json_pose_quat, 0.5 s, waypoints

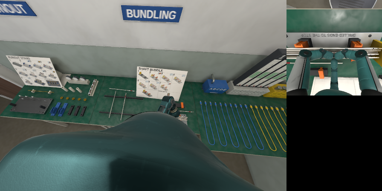R 372 -138 831, -1 0 -100, 33 94 0, 7, tips 0 -12 135, 8 5 136, -12 7 135. Base. Camera 92 17 1640, 46 13 -88, 27 -96 0
{"arm": {"position": [0.372, -0.138, 0.831], "rotation": [0.003, -0.169, -0.986, 0.001], "gripper": 0.007, "thumb": [0.000, -0.012, 0.135], "index": [0.008, 0.005, 0.136], "middle": [-0.012, 0.007, 0.135]}, "base": [0.000, 0.000, 0.000]}

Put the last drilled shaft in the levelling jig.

{"arm": {"position": [0.392, -0.115, 0.857], "rotation": [-0.024, -0.251, -0.964, -0.086], "gripper": 0.034, "thumb": [0.000, -0.024, 0.137], "index": [0.022, 0.013, 0.137], "middle": [-0.022, 0.013, 0.136]}}
